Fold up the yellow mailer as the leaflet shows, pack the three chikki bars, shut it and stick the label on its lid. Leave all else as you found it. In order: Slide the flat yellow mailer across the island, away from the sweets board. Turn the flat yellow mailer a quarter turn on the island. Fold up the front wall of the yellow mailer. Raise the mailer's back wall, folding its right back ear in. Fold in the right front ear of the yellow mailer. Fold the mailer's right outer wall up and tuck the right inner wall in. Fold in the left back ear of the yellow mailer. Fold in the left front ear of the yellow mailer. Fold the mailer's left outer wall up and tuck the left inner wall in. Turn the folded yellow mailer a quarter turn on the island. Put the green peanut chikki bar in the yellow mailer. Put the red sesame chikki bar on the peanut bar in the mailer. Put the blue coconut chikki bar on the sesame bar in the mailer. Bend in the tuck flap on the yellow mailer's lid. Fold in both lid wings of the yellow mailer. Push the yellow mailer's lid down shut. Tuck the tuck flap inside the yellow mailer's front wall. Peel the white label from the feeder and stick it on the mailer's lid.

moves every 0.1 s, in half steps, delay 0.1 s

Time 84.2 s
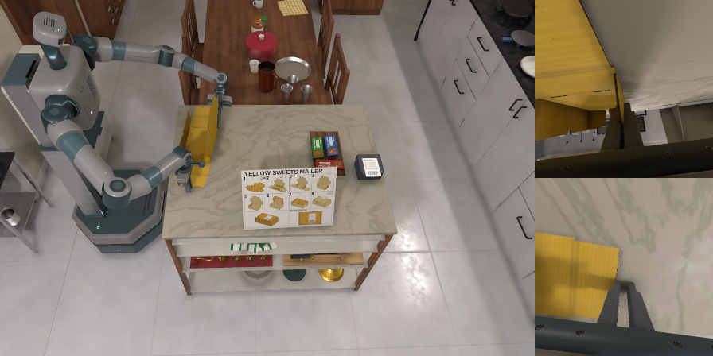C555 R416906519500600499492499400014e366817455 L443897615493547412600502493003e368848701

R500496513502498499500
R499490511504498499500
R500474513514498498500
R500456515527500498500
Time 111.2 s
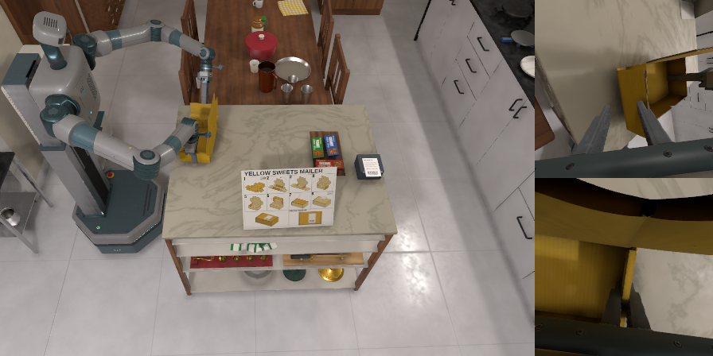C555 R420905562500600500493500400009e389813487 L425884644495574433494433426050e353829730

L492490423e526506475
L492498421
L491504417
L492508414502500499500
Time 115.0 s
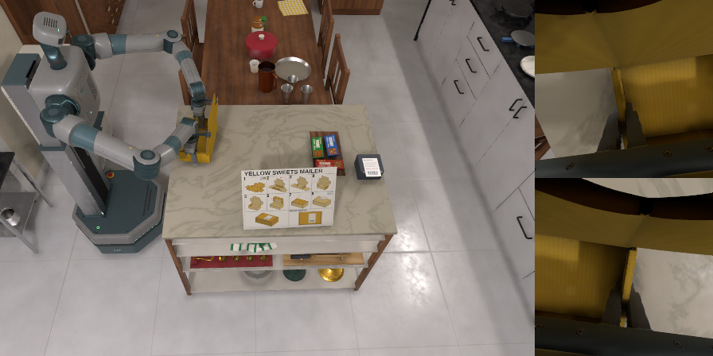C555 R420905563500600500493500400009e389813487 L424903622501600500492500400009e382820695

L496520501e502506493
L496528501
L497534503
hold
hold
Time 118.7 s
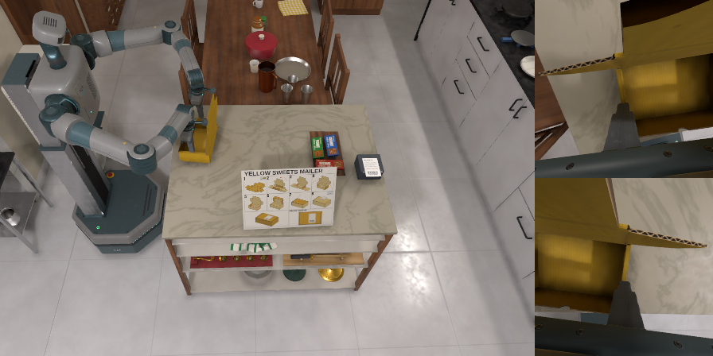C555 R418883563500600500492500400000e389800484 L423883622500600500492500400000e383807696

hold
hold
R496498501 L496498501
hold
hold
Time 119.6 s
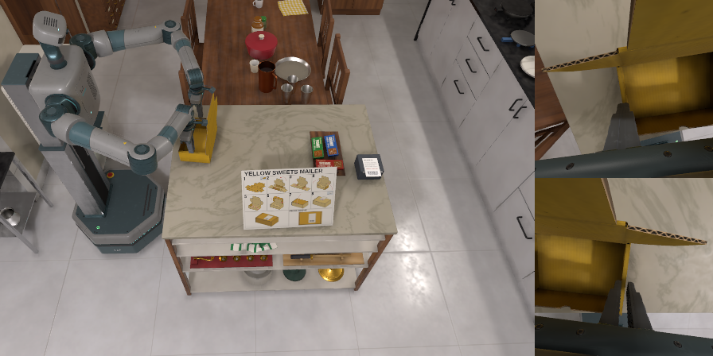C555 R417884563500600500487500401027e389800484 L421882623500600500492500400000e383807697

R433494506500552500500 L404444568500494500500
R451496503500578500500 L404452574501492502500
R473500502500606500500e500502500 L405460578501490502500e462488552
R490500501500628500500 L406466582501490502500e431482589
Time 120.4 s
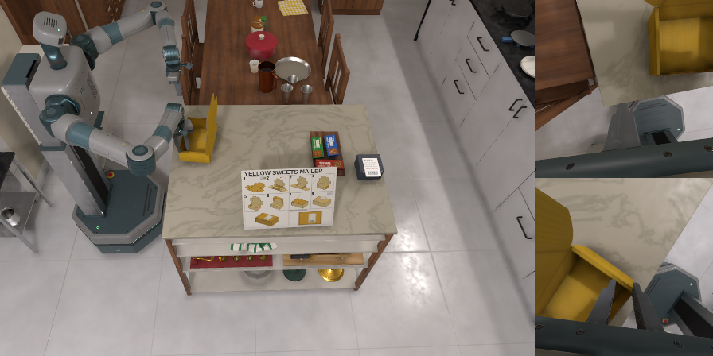C555 R407883564500600500405500469032e388800482 L392868648501600500500500400000e363799726

R499498498500642500500 L409466577501492502500
R499500498500642500500e503504501 L434476556501494502500
R500498500500642500500
R500498500500642500500
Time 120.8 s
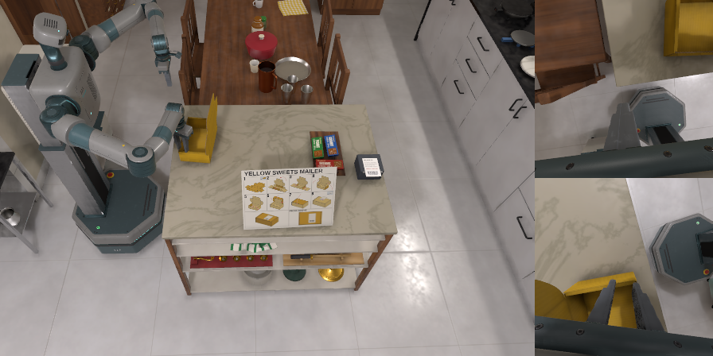C555 R407883564500600500413500548032e388802482 L378863660501600500504500400000e348797738

R499500498500640500500
R499500498499640498500 L497498499
R497504497499634498500e500508500
R496520499499596498500
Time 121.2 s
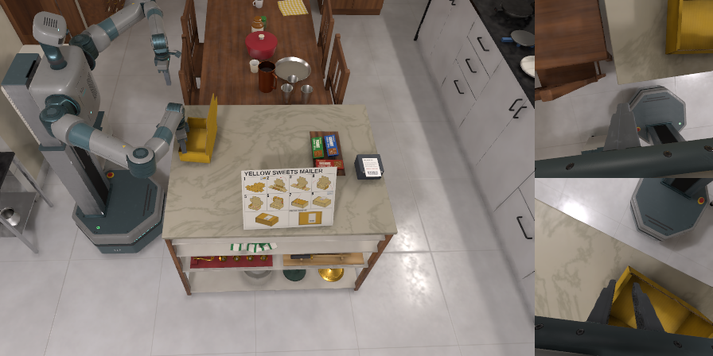C555 R407883564500600500475500597032e388803482 L378863661500600500505500400000e346796739

R496542499500554500500
R497568499
R499578498
R497562499
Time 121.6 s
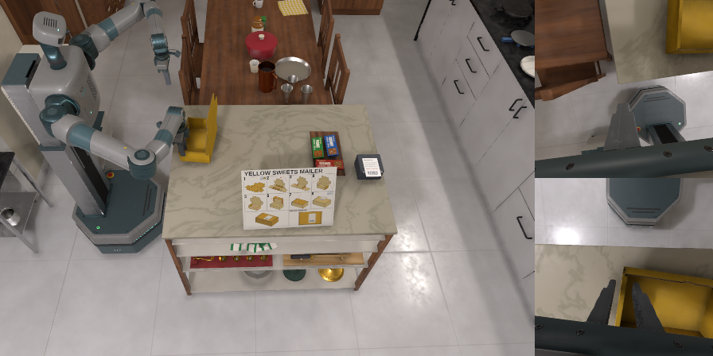C555 R407891564499600500507500600032e388806482 L377863661500600500505500400000e346796739

R497532499
hold
hold
hold
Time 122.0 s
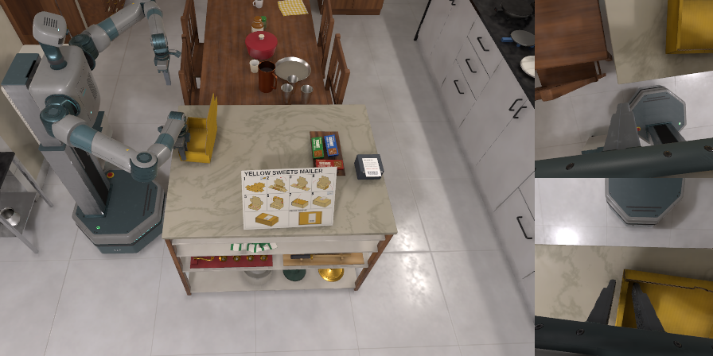C555 R407896564500600500507500600032e388811483 L378863661500600500505500400000e346796739

R499500498500500500468
hold
hold
R497498499
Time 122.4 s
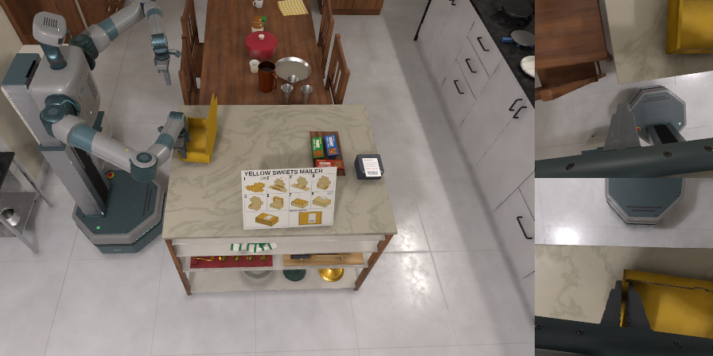C555 R407897564500600500507500600009e388811483 L378863661500600500505500400000e346796739

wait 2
R501496496500498500500
R513494481500488500500
R528494464500478500500
R539496450500470500500
R545496444501468497500
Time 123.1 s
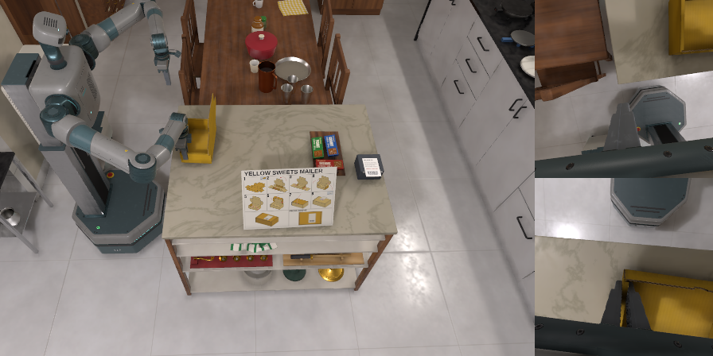C555 R409896560499600500500500600009e387811481 L378863661500600500505500400000e346796739

R547498443501466497500e484486469
R550496445499464498500
R552496444499462498500
R554498445500460500500
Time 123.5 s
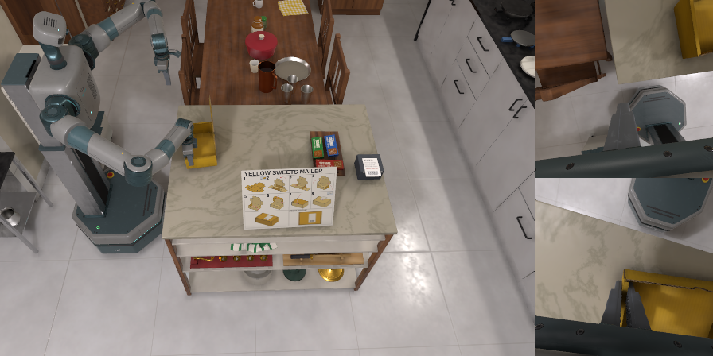C555 R418896551500600499479500598009e384809476 L378863661500600500505500400000e346796739

R556498445502458499500
R556498445501458497500
R556496445501456497500
R557496448501454497500
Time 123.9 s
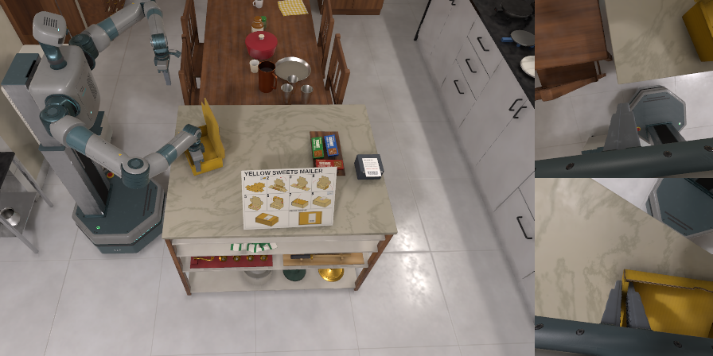C555 R426896543499600500459500591009e382808473 L378863661500600500505500400000e346796740

R558496450499452498500
R556498453499452498500
R553498456500452500500
R551498461500452500500
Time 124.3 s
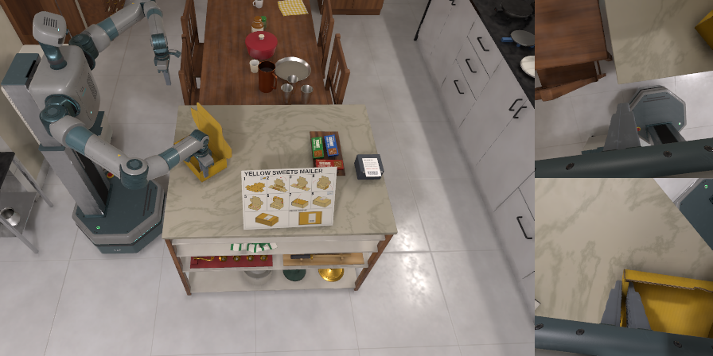C555 R436896535500600500436500577009e382808472 L378863661500600500505500400000e346796740

R547498464500452500500
R544498467501452497500
R539498471501452497500
R536498474502454499500
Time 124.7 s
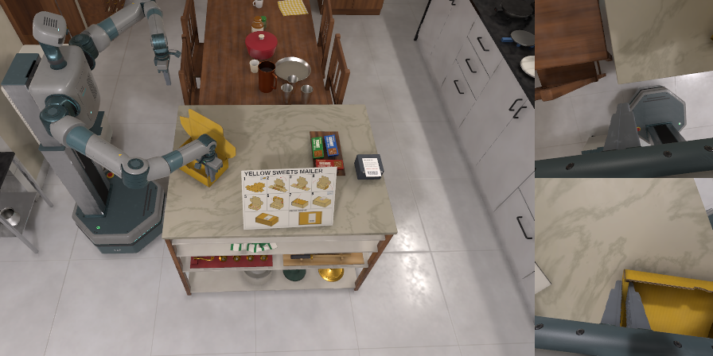C555 R444896528500600500417500556009e382808473 L378863661500600500505500400000e346796740

R531496478500456500500
R528496481500458500500
R522496485500460500500
R519498486500462500500
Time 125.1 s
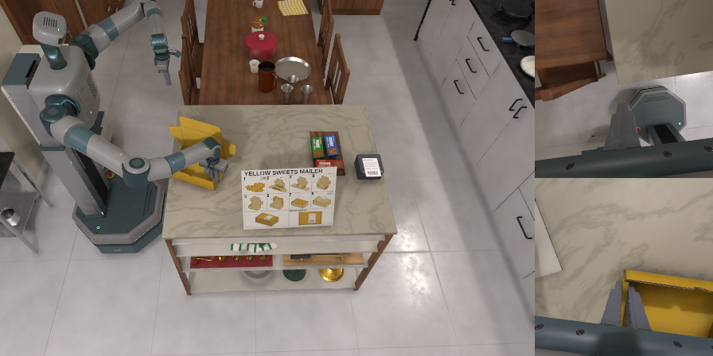C555 R450896524500600500404500530009e383809474 L378863661500600500505500400000e346796740

R515498487500464500500
R511498488500464500500
R508500491500466500500
R506500492500468500500
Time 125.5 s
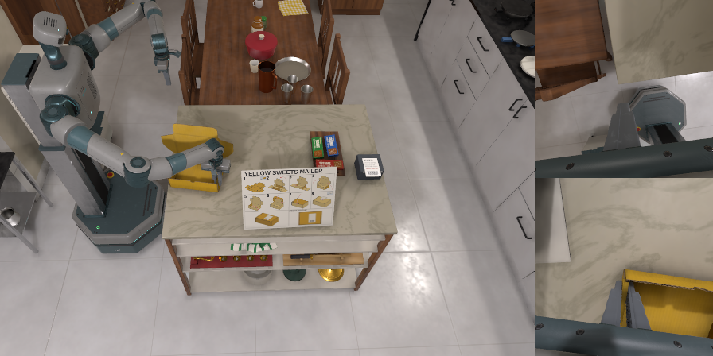C555 R453896522500600500400500508009e384809475 L378863661500600500505500400000e346796740

R503500495500478500500
hold
hold
R497498499500498500500
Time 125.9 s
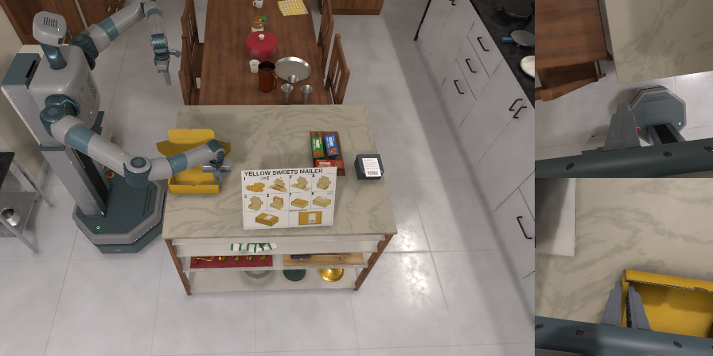C555 R454896521500600500400500497009e384809476 L378863661500600500505500400000e346796740

hold
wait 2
R498498501500500500525
hold
hold
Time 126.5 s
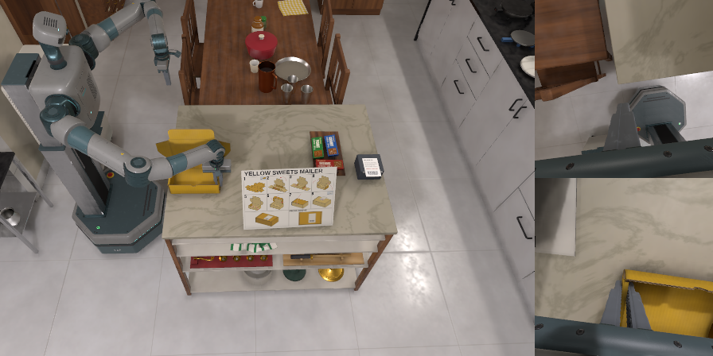C555 R454896521500600500400500496009e384809476 L378863661500600500505500400000e346796740

hold
R497478499
R497440497e501466497
R488404489500502500500
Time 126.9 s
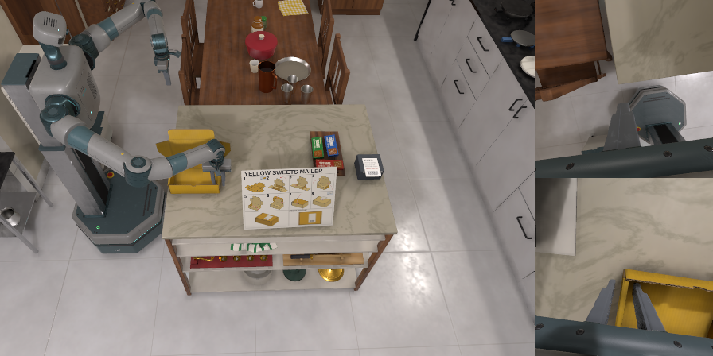C555 R454896521500600500400500496034e384809476 L378863661500600500505500400000e346796740

R473388479500504500500
R449398470500510500516
R427424466500520500500
R410450466500532500500
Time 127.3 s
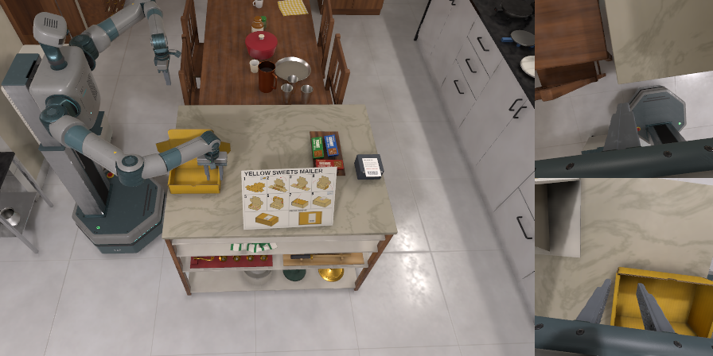C555 R449878518500600500400500499049e381800470 L378863661500600500505500400000e346796739

R402472468501538502500
R399484471501542502500
R397490474501544502500
R414492479501536502500e451490450
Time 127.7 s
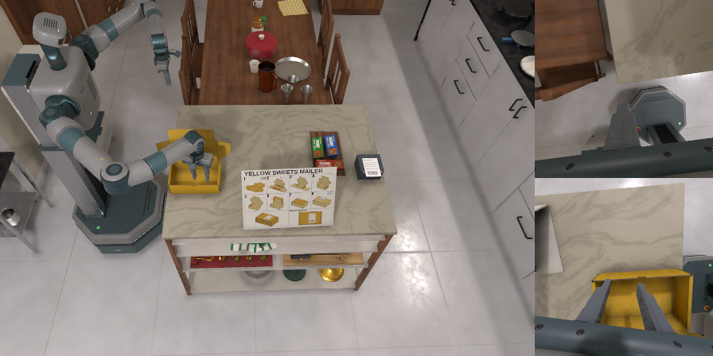C555 R435874513501600500402501517050e371797458 L377863661500600500505500400000e346796739

R445494486501524502500e473494473
R473498494
hold
hold
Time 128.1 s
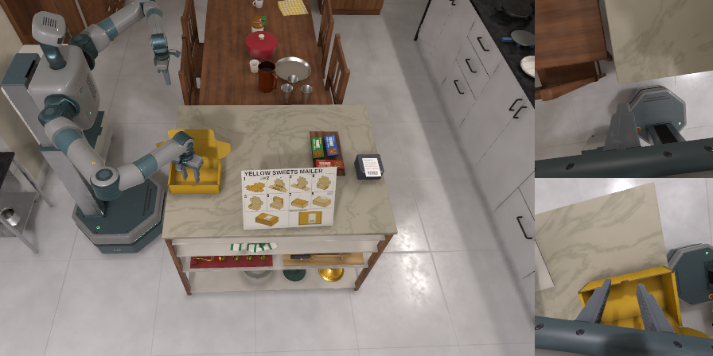C555 R425873511500600500406500534050e364796451 L377863660500600500505500400000e346796739

R498498501
hold
B499498502
B497494505
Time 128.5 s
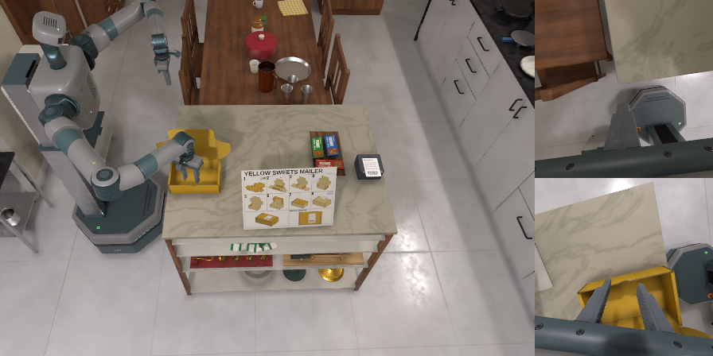C555 R425873511500600500406500534050e364796451 L378863661500600500505500400000e346796739

B494490509
B492486512
B490481516
B488477519
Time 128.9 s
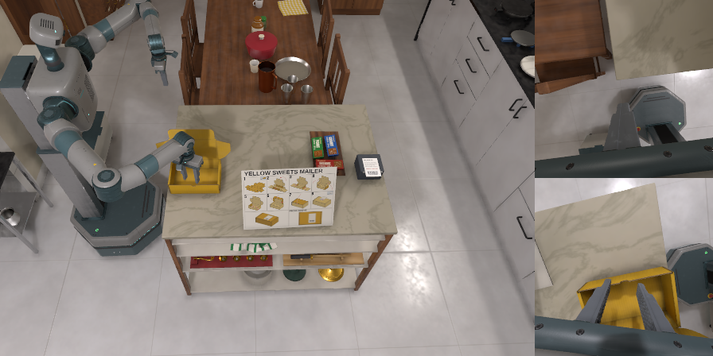C555 R425873511500600500405500531050e366796450 L373863659500600500508500400000e340796737

B486474523
B484470526
B482466529
B480462532
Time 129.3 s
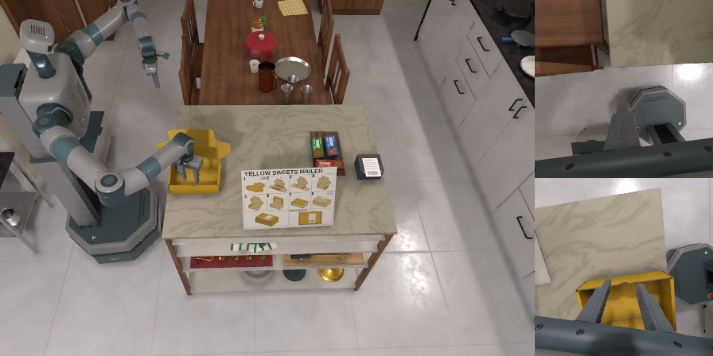C555 R424873509500600500403500524050e370796445 L362863654500600500515500401000e325796730

B478459535
B477455538
B476452541
B474449544
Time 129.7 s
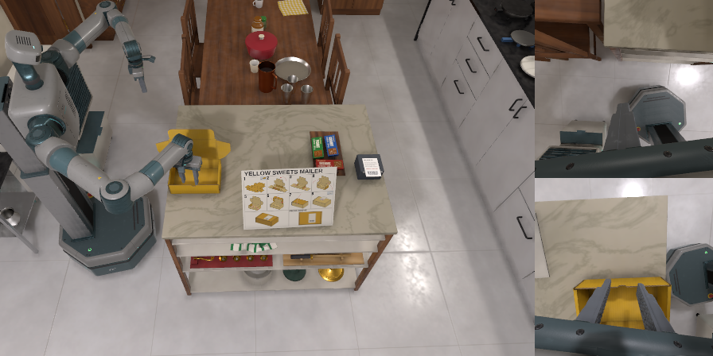C555 R424873507500600500401500513050e376796437 L346863644500600500526500403000e302796716

B473447546
B472444547
B471442549
B470440551
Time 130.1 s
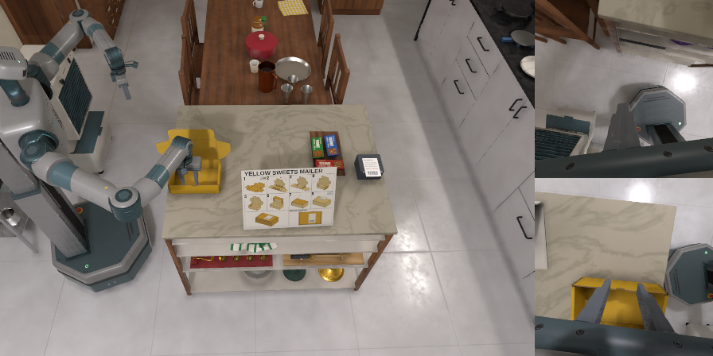C555 R424873505500600499400500499050e386796429 L327863629500600500539500408000e274796695

B469438553
B468437554
B468436555
B467434555
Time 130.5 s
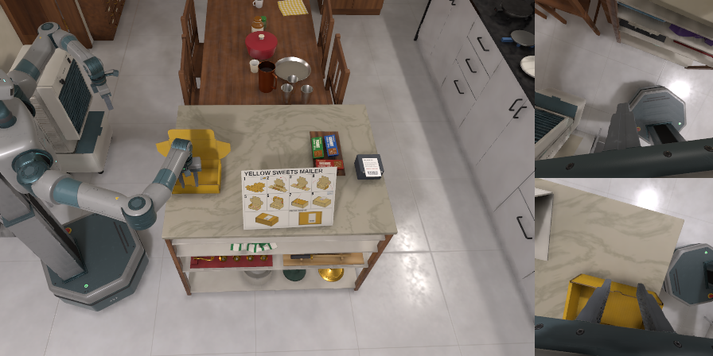C555 R424873502500600500402500483050e399796422 L309863609500600500554500416000e246796666

B467433556
B467433557
B467433557
B467433557
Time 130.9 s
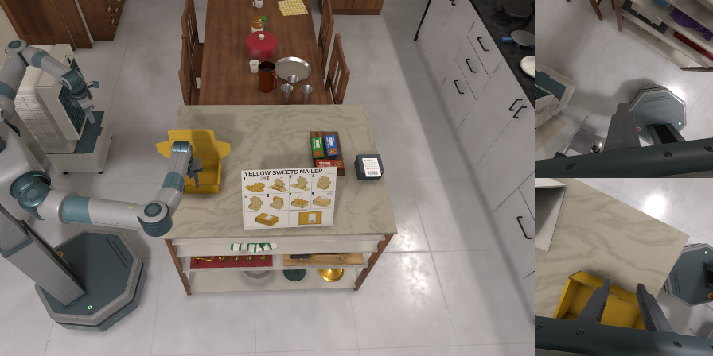C555 R425873499500600500406500466050e414796416 L293863585500600500567500426000e221796630

B467434557
B467435556
B468435554
B469436554
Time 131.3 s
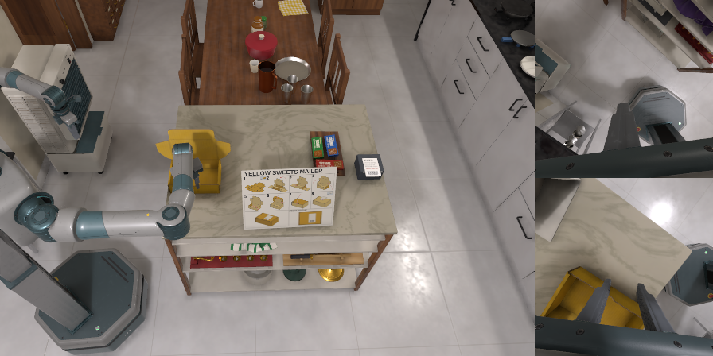C555 R426873497500600500413500450050e430796413 L281863559500600500579500439000e203796591

B469438553
B470440551
B471442549
B472444548
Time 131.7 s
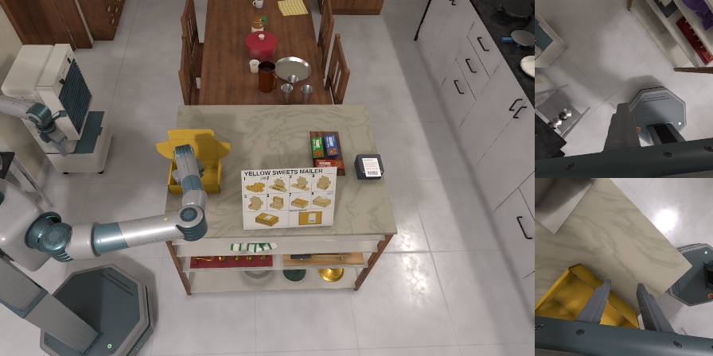C555 R428873495500600500422500437050e445796413 L275863533500600501588500452000e192796552

B472447546
B474450543
B476453540
B477455538
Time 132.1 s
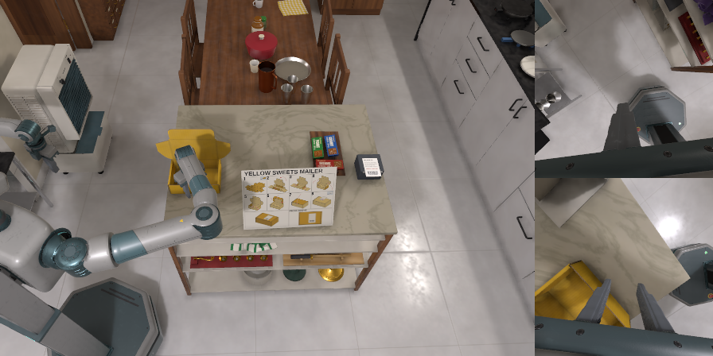C555 R429873493500600500430500428050e458796414 L273863512500600501593500463000e188796516

B478459535
B480462532
B482466529
B484470527
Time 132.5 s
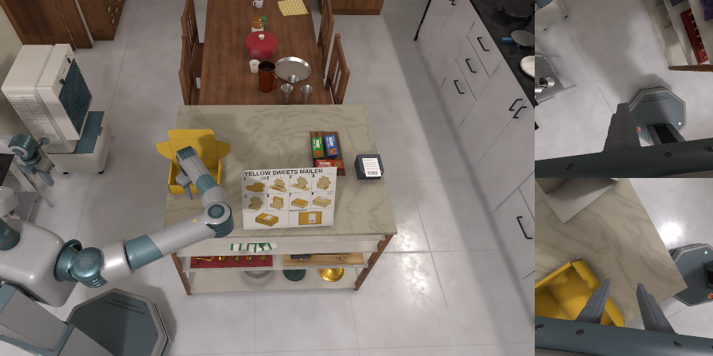C555 R431873492500600500439500420050e468796416 L274863492500600501597500474000e189796489

B486474523
B488477519
B490481516
B493486513
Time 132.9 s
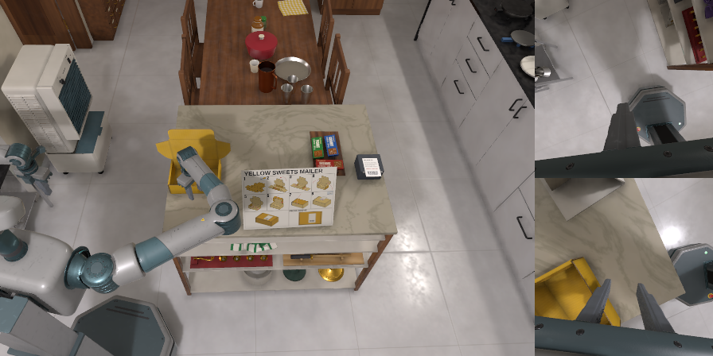C555 R432873491500600500445500417050e474796419 L275863481500600501598500481000e191796471

B495490509
B497494505
L497500499 B498498502
B498497503
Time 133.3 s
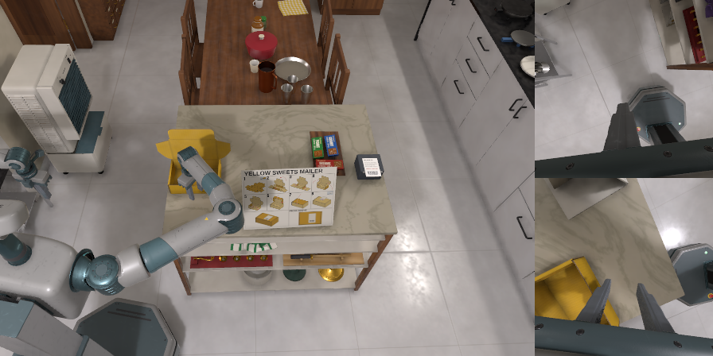C555 R432873492500600500447500415050e477796420 L276863477500600501599500483000e192796464

B496492506
B494487511
B492482515
B490477519
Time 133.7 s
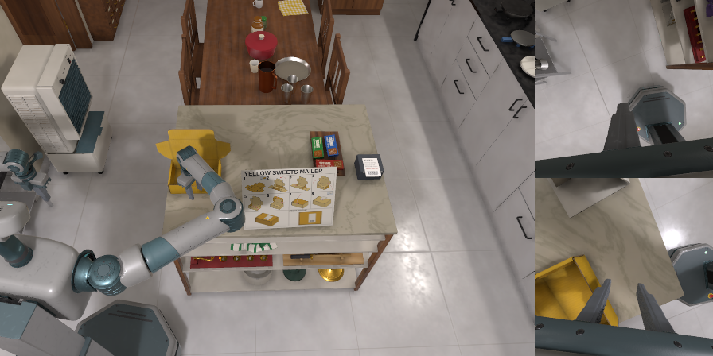C555 R432873492500600500449500414050e478796421 L276863474500600500599500486000e192796459

B488473523
B486468527
B484464531
B482460535
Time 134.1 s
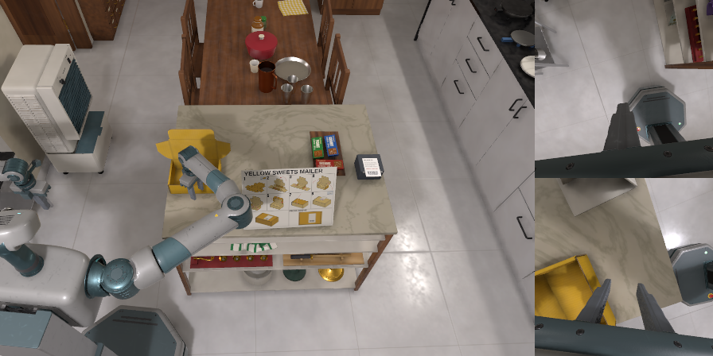C555 R433873492500600500456500410050e485796424 L279863463500600500600500493000e197796443

B481456538
B480451541
B478448544
B477445547
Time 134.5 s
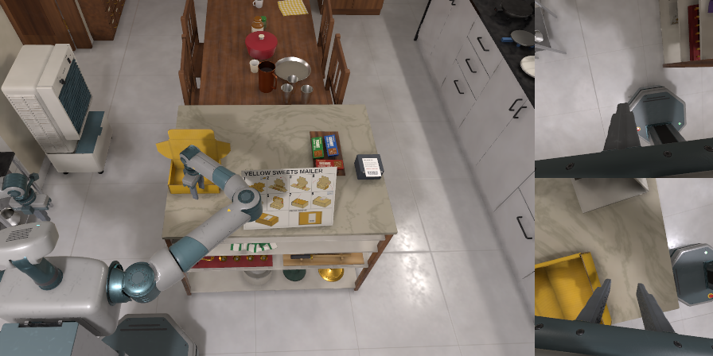C555 R435873493500600500467500406050e494796432 L286863445500600500600500505000e205796417

B476442549
B475439551
B474437553
B473436555
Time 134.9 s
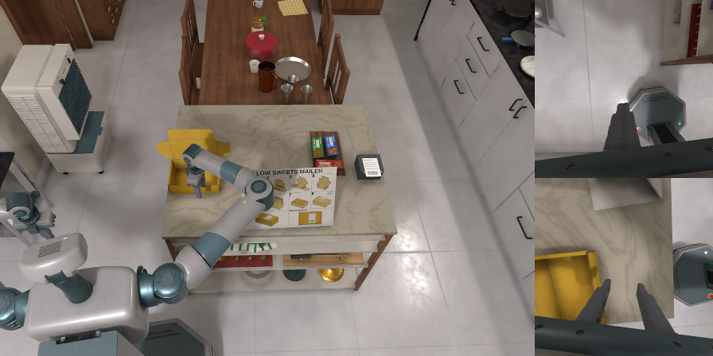C555 R438873495500600500481500402050e504796443 L297863425500600500598500520000e222796386

B473434556
B473433557
B472432557
B472432557
